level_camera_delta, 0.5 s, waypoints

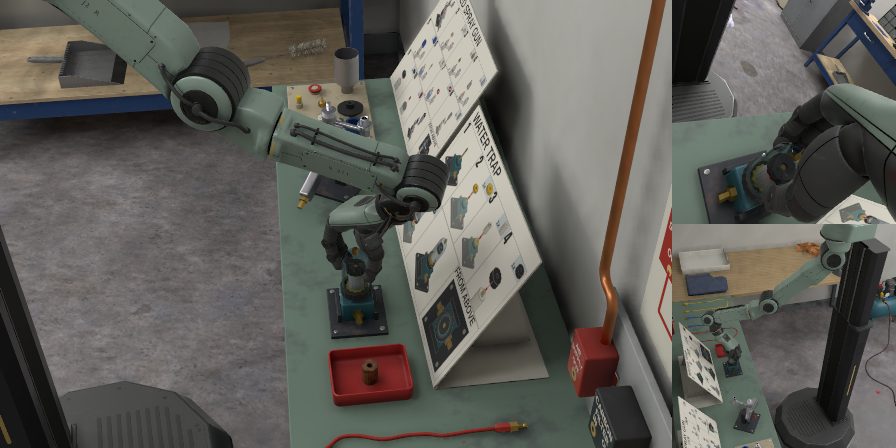R -2 1111 1200, 0 100 0, -73 0 68, 41, tips 19 26 148, 30 86 150, 8 86 150, -14 52 67. Camera 1226, -2 65 76, 100 3 0

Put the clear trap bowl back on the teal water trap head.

R499501500500584501486t502519496i499490498m501491497r500500500
